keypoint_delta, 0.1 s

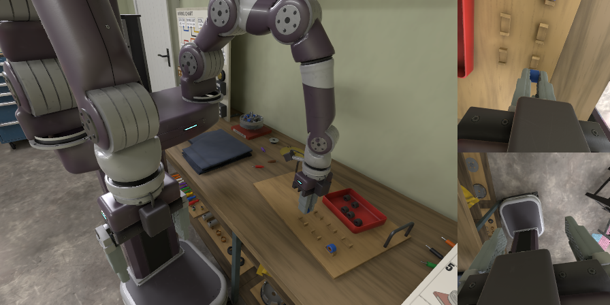R -117 319 236, 0 100 0, -72 0 -70, 94. L 230 482 498, 0 100 0, -89 0 -45, 14. Base. Camera 555, 0 51 86, 100 -1 0

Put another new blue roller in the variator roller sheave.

R500500500500500500500500500 L499451513512501505485501496 B500500500
